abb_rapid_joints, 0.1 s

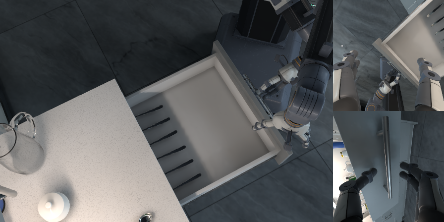R joints -52 69 60 -58 -84 -68, 477 37 813, 60 -59 -53, -37 38 -85, 50, tips 0 -34 146, 12 33 147, -12 33 147. L joints -6 103 238 0 -103 96, 688 101 1018, 0 0 -100, 0 -100 0, 126, tips 0 75 145, 12 -74 147, -12 -74 147. Torso joints 606. Camera 1077 -74 2072, -32 -15 -93, -30 95 -5
T_ROB_R: MoveAbsJ [-51.7,69.0,60.4,-57.9,-83.9,-68.3], vmax, fine, tool0;
T_ROB_R: g_MoveTo 50.1;
T_ROB_R: Set_thumb [0.0,-34.4,145.7];
T_ROB_R: Set_index [11.5,33.0,146.7];
T_ROB_R: Set_middle [-11.5,32.7,146.6];
T_ROB_L: MoveAbsJ [-6.2,102.9,237.7,0.0,-103.0,96.2], vmax, fine, tool0;
T_ROB_L: g_MoveTo 126.1;
T_ROB_L: Set_thumb [0.0,75.2,145.4];
T_ROB_L: Set_index [11.5,-74.1,146.5];
T_ROB_L: Set_middle [-11.5,-74.1,146.5];
Set_torso [606.3];

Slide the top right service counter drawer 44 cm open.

T_ROB_R: MoveAbsJ [-55.8,71.5,58.4,-56.5,-88.6,-68.3], vmax, fine, tool0;
T_ROB_R: g_MoveTo 52.1;
T_ROB_R: Set_thumb [0.0,-35.3,145.6];
T_ROB_R: Set_index [11.5,34.5,146.6];
T_ROB_R: Set_middle [-11.5,34.1,146.5];
